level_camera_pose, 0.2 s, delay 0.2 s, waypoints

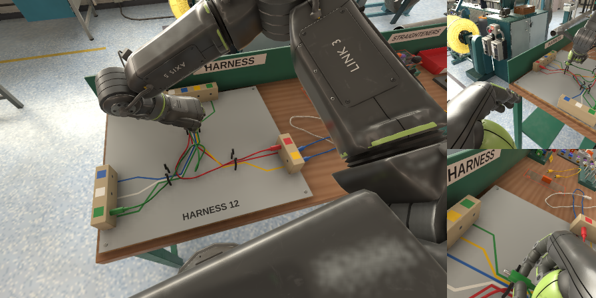R -95 418 360, -8 96 25, 96 1 28, 0, tips 18 36 106, 19 56 108, 6 45 62, -10 42 56, -22 42 50. L -562 229 97, 60 79 -12, -29 8 -95, 96, tips 15 12 123, 21 -106 124, 4 -106 125, -13 -107 122, -28 -104 102. Base. Head -23 57. Camera 487, 0 84 55, 100 0 0
R476605340492596525596501528000t500500500i500500500m500500500r500500500l500500500 L360557274560579488471508405096t500500500i500500500m500500500r500500500l500500500 B500500500 E500500

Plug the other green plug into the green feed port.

R474608351492596525596501528000t502521486i505478483m500499501l501499501 L359557274560579488471508405096 E505499
